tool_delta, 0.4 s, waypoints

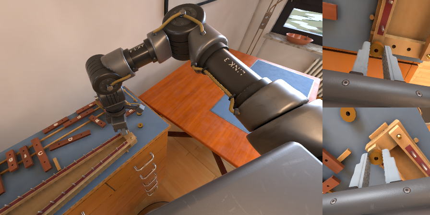R -157 511 317, 0 100 0, 27 0 -96, 22. L -524 510 6, 0 100 1, 67 1 -74, 22. Base. Camera 1522, 0 76 65, 100 0 0

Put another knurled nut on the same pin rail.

R500500500500500608478 L500500502500500609478 B500500500
